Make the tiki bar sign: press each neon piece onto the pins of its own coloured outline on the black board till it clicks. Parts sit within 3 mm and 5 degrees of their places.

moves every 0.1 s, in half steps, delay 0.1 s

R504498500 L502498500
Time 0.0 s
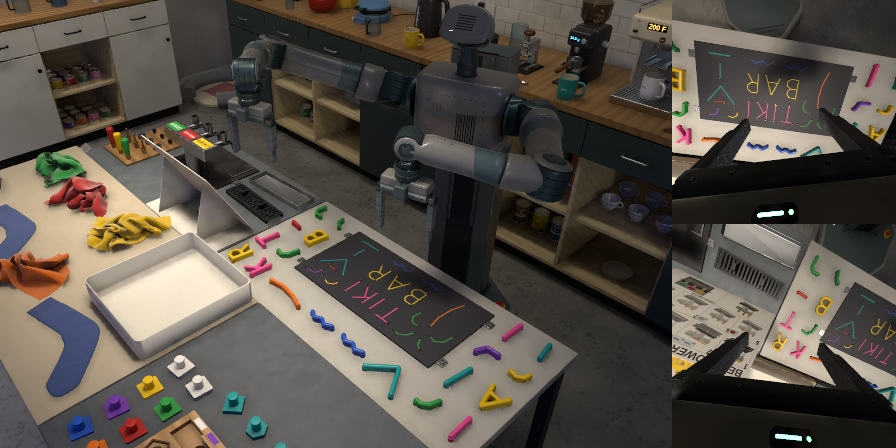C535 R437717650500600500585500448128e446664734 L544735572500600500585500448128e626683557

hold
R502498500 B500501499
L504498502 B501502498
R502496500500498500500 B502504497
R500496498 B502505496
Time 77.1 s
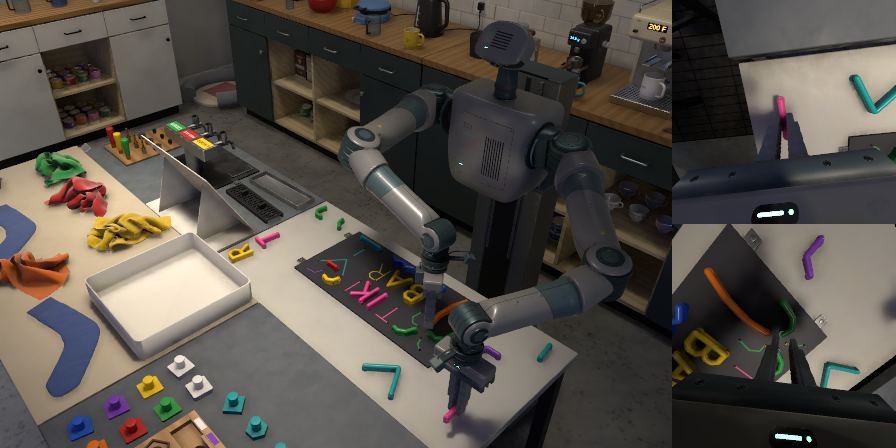C535 R553779536497600490475490404031e511687612 L563780470500600500431500573010e644708499

R364492593504562498540 L446486619
R364496593504566498526e418484588 L446492623
R366498595504568500500e424484592 L446496623
R366498595504568500500e428488595 L448498621
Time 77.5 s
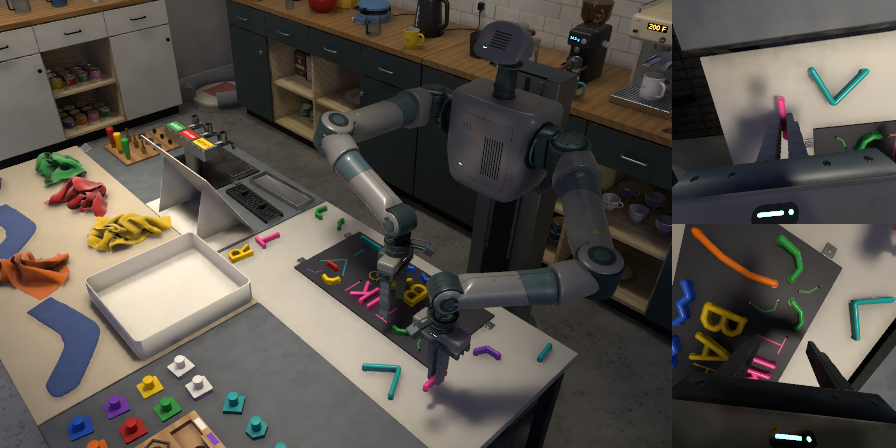C535 R530778552496600493441492419085e495684628 L554778490500600499432501573010e639709500

R366500595502568498500e432492599 L446498621502502500500
R364498595502566498500 L446498621
R364498595502566498500 L444498623
R366498595502566498500 L446498623
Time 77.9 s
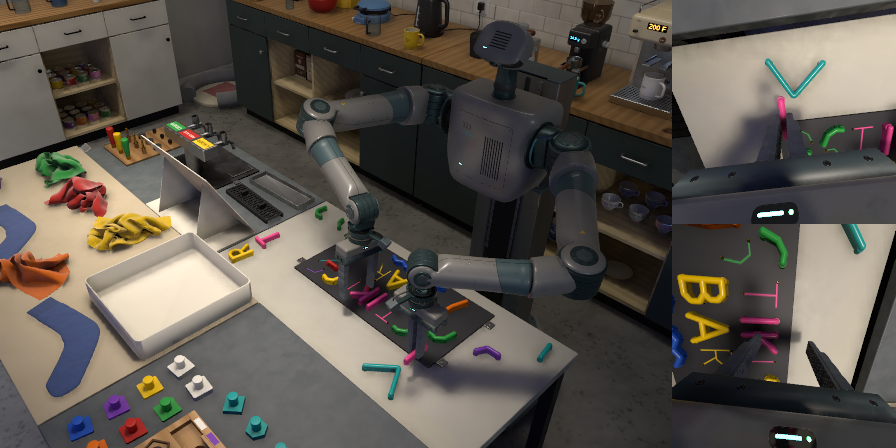C535 R506778567495600496414494449085e483682646 L545778510501600500432500574010e629710503

R366500593502568498500 L446498623500502502500
R366500593502568498500 L446498621
R366498593502568498500e470500589 L446498621
R366498595502566498500 L446498621
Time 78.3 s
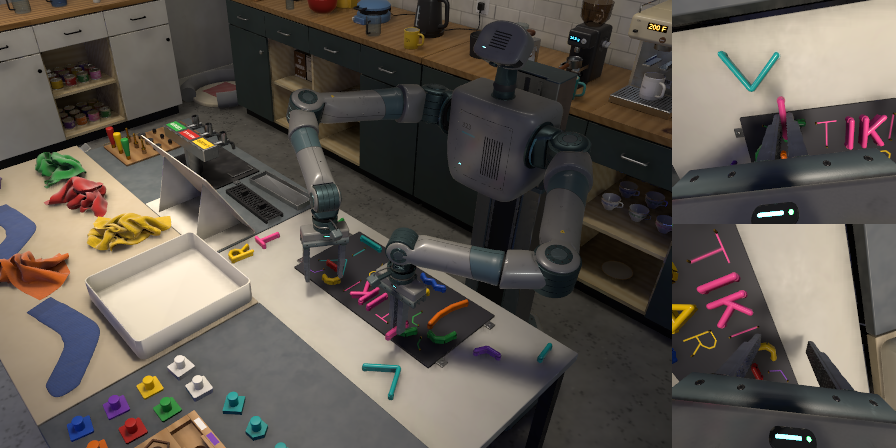C535 R483779583496600499401496487085e476683664 L535778531500600500433500574010e617712507

R368498593500566498500 L448498621502502500500e413504542
R368498593500566498500 L448498621
R368498593500568498500 L446498621
R366498591500568498500 L446498621
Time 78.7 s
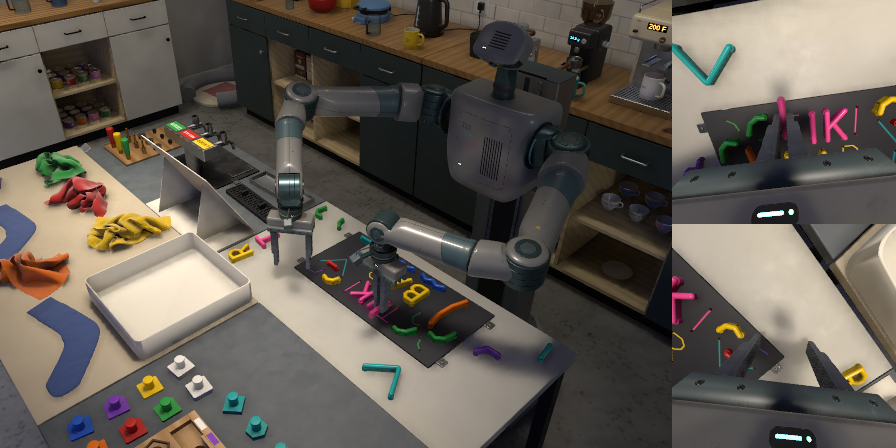C535 R460778598498600500404498526085e472684679 L526778552500600500434500575010e602713514

R368498591500568500500 L446498619
R368500591500566500500e495512540 L448502619500502502500
R372504589500564500500 L450508615
R384512578500560500500 L456516605
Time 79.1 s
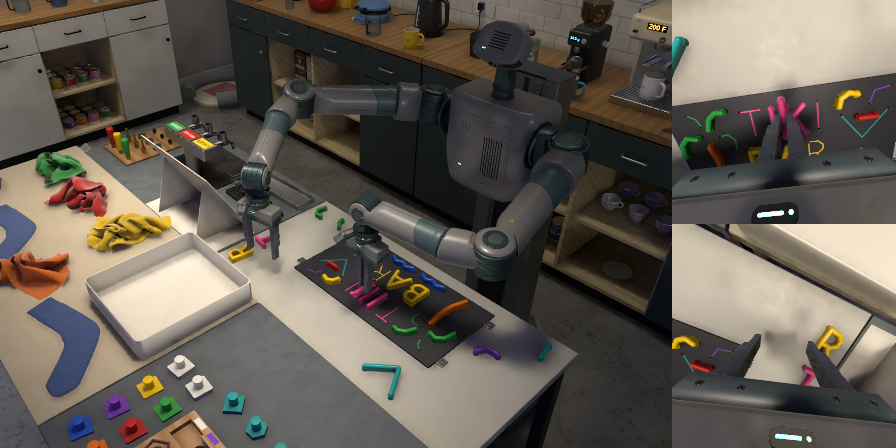C535 R436779614500600501421499562085e471686688 L516779572500600500434500575010e587714525

R401522568500552500500 L462522589
R429530549500542500500 L473526565
R455532531500530502500 L483526542
R478522514500518502500 L492518522
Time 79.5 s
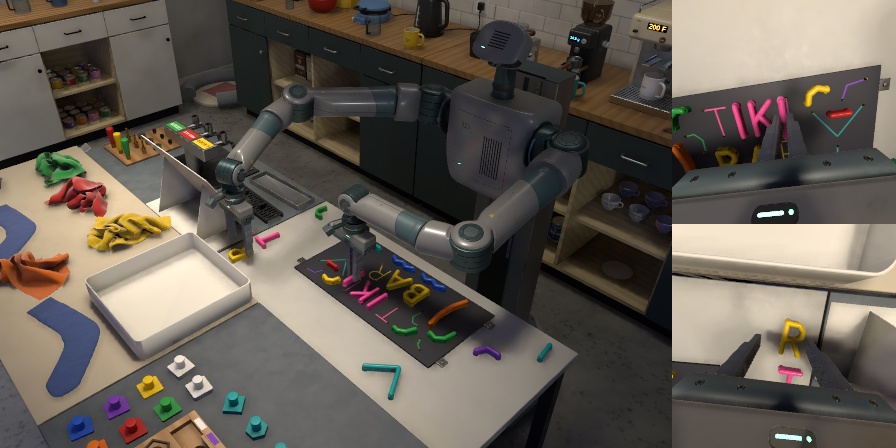C535 R422784624501600500441500581085e471691689 L510784585500600500434500575010e579717534

hold
R500500502
hold
hold
hold
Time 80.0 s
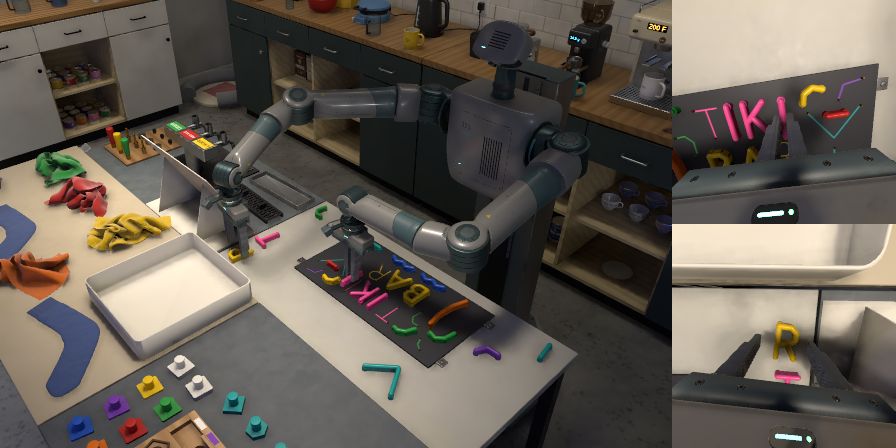C535 R420786624500600500444500583085e471692689 L510785586499600500434499575010e578718535

hold
R506496498 L504498498
R506496496 L506498496
hold
R504496498
hold
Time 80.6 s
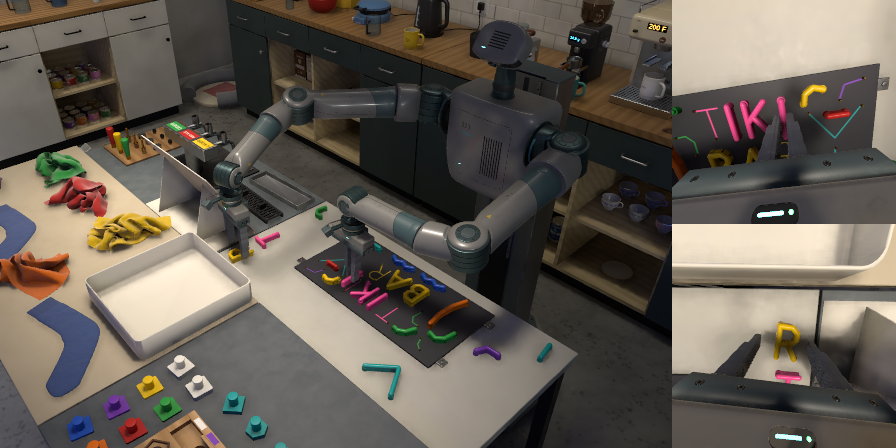C535 R421785624500600500444500583085e471692688 L510785585499600500434499575010e579718534

hold
R504512500 L504508500
R504526500 L504518500500502500500
R504536500498498500500 L504526500
R504532500 L502526500
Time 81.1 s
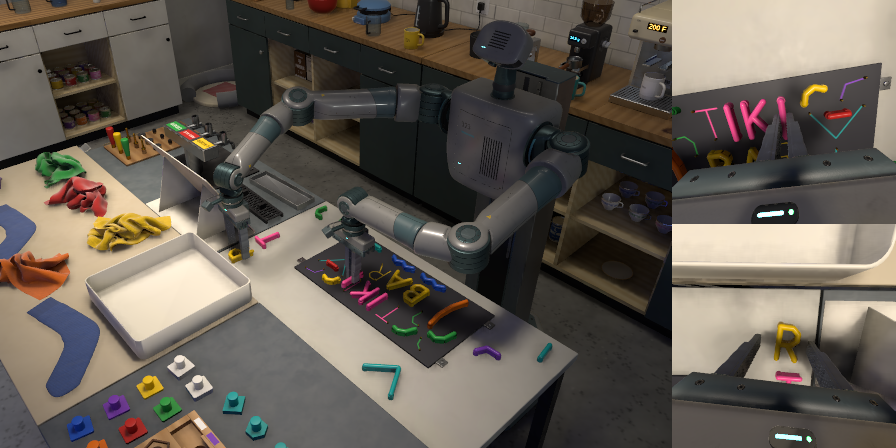C535 R421788624500600500444500583085e471694688 L510787585500600500435500576010e579719535

R504526502 L500528500
R504516500500500502500 L502534500
L502536500498500500500
R502502498500500500460 L502540500
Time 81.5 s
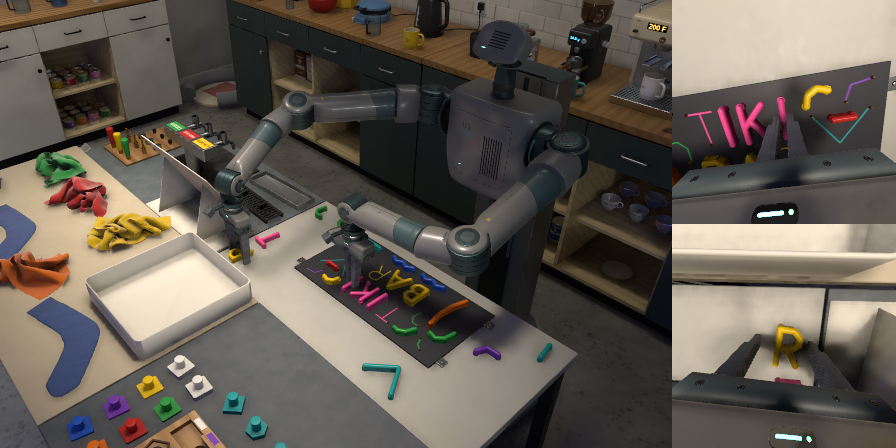C535 R421793624500600500444500583085e471696688 L510790585499600500435500576010e579721535

R500502500500500500460 L504544500
R498502500500500500460 L504542500
R498502500500500500485 L504526500
L504510500
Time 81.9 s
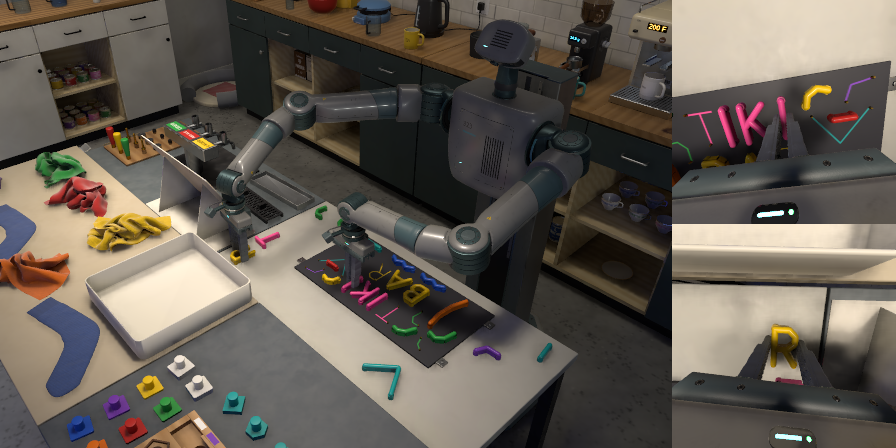C535 R422793624500600499444500583046e471696687 L510790585499600500435500576010e579721536

L504506500
hold
hold
hold
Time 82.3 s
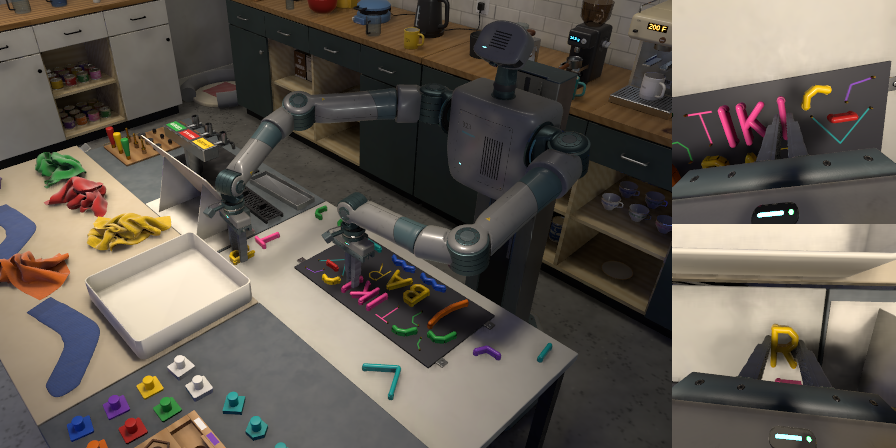C535 R421793624500600499444500583046e471696688 L510790585500600500435500576010e579721535

R502482502 L502504500500500500510
R506460500 L502502500500500500507
R524436496
R552424487 L504490500
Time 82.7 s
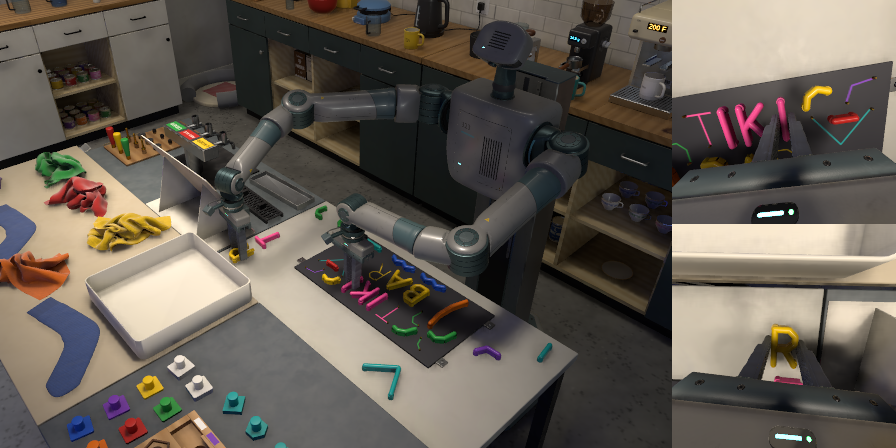C535 R422788623500600499444501583046e470693690 L510791585500600500435500576017e579721535

R592434480 L506476500
R623452473e502450520 L506460494
R643474467e502464512 L507448470
R651488467502498498500e504468502 L511444434500502500500
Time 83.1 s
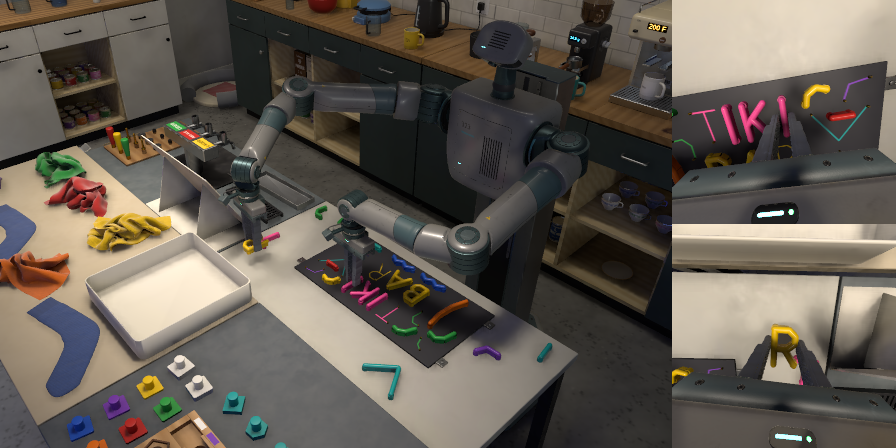C535 R439779619499600499443500582046e471684695 L510786584500600500435500576017e579718534

R655496465 L516454394
R655498465500498498500 L521468366500504500540
R655498463500498498500 L525482347500506500540
R655498465 L527492343500508500540
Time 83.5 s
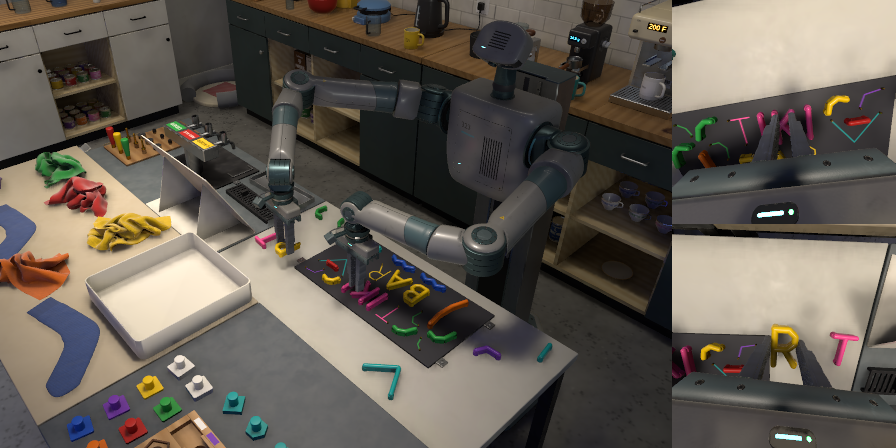C535 R465779613499600500443500582046e471680693 L513780564500600500437500577047e589713524

R655498465500498498500e505486444 L525498341500508500540
R655498465500498498500 L525498341500506500540
R655498465 L525498341500506500540
R655498465500498498500 L527498341500506500531
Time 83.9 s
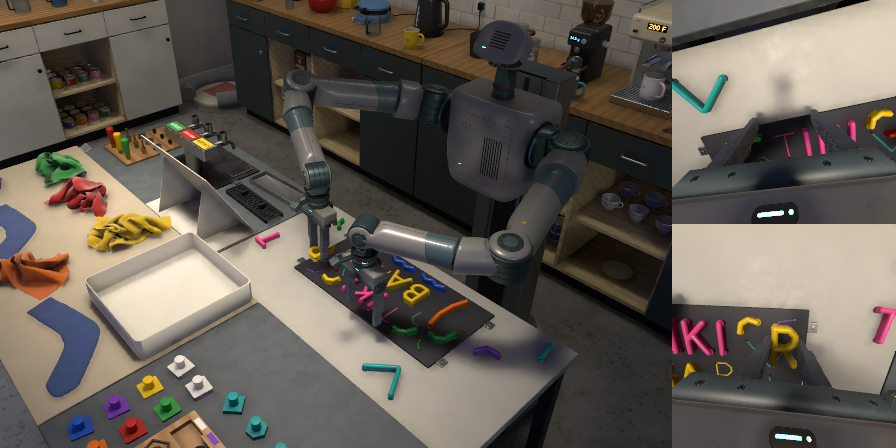C535 R492779607499600500442500581046e472677684 L517779536500600500440500580126e600711515

R653500465 L525500341498508500500
R651504467500498498500e522498398 L525502343498508500500
R637512469e526504395 L523506357498506500500
R619520474500498498500e528510401 L521510376498506500500
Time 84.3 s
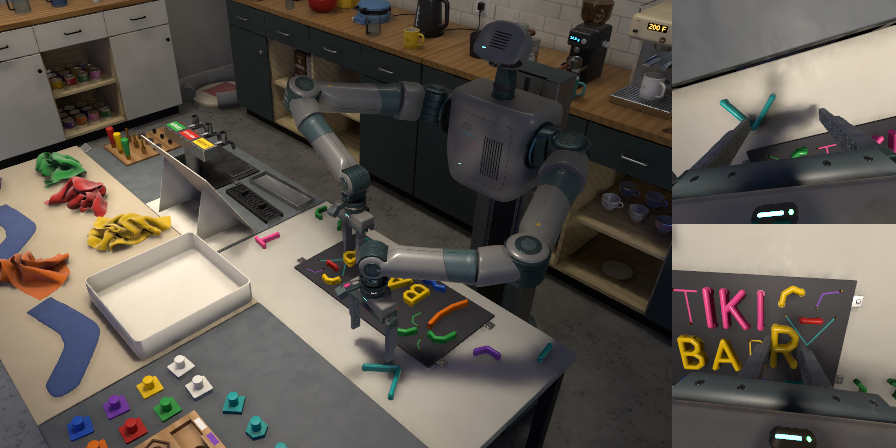C535 R517780602500600500441500581046e476677667 L521780510500600501444500583128e606710511

R588528482e522522424 L516516406
R560532489500498498500e515528446 L511520434
R532524495 L505516464498502500500
hold
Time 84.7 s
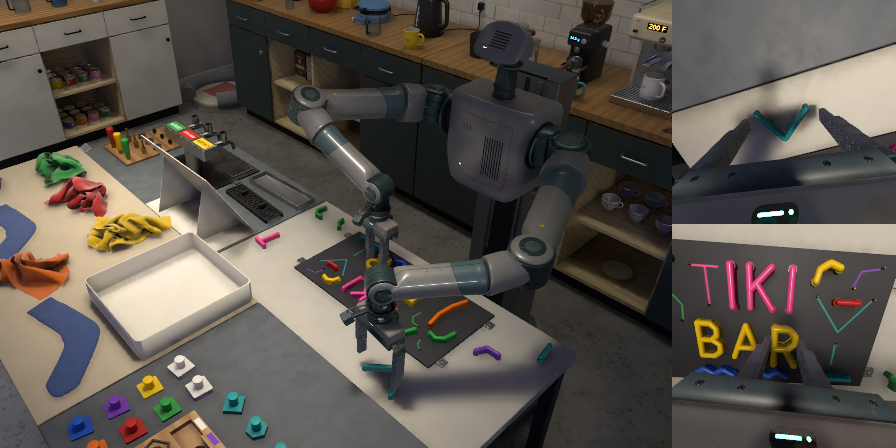C535 R529785599500600500440500580046e479680656 L523783496500600501445500584128e607710511

hold
hold
hold
hold
